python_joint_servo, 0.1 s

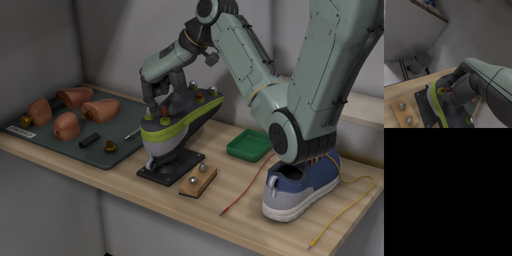R joints 32 14 105 29 -93 -57, 577 -189 985, 7 -12 -99, 86 51 0, 4, tips 19 40 148, 21 71 150, 8 54 76, -13 51 68. Torso joints 754. Camera -183 850 1647, 48 -73 -49, -85 -53 -4
arm.servo_j([0.560, 0.247, 1.825, 0.506, -1.623, -0.996])
arm.gripper.move(0.004)
arm.move_thumb(0.019, 0.040, 0.148)
arm.move_index(0.021, 0.071, 0.150)
arm.move_middle(0.008, 0.054, 0.076)
arm.move_ring(-0.013, 0.051, 0.068)
torso.move(0.754)

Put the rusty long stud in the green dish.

arm.servo_j([0.560, 0.252, 1.835, 0.506, -1.635, -0.989])
arm.gripper.move(0.000)
arm.move_thumb(0.021, 0.057, 0.142)
arm.move_index(0.024, 0.054, 0.144)
